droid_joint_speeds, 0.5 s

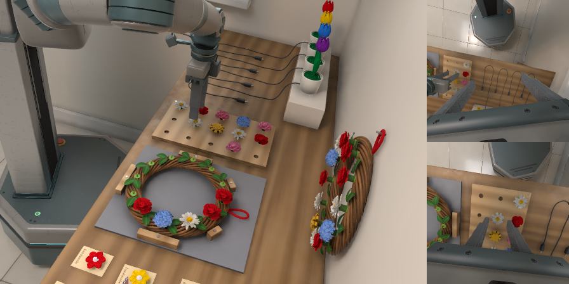R joints -52 129 42 132 -83 63 -91, 452 -292 62, 0 -1 -100, 34 94 -1, 50. L joints 121 16 -86 107 -57 93 -87, 441 -11 313, 0 0 -100, 0 100 0, 128. Torso joints 586. Camera 346 -1194 728, 14 75 -65, 99 -8 12

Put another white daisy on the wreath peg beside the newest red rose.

[-0.12, 0.04, -0.08, -0.01, -0.17, -0.12, 0.07, 0.61, 0.00, 0.00, 0.00, 0.00, 0.00, 0.00, 0.00, 0.00, -0.002]
